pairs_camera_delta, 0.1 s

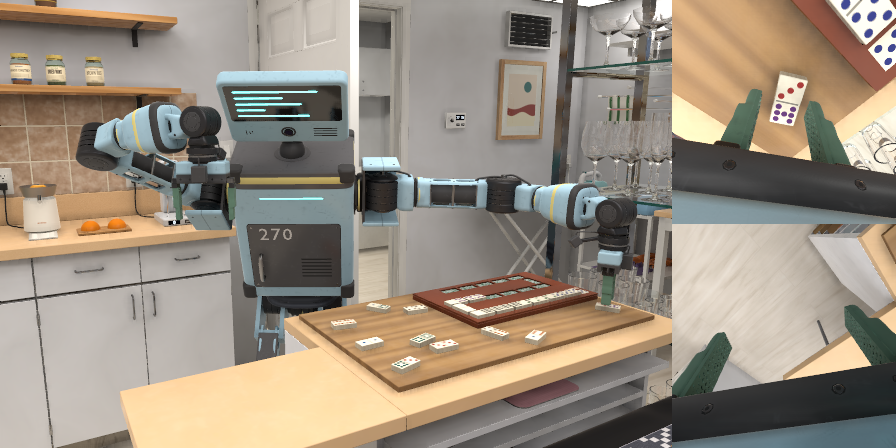R -298 -22 1252, 1 98 18, 100 0 -2, 110. L 660 178 1332, 0 98 18, 54 -15 83, 43. Base. Camera 470, -1 -98 -18

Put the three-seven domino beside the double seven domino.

L: position x=+4 y=+6 z=+1 rotation rx=+0.0 ry=+0.1 rz=+0.0 | base forward=+0 left=+0 turn_left=+0.0
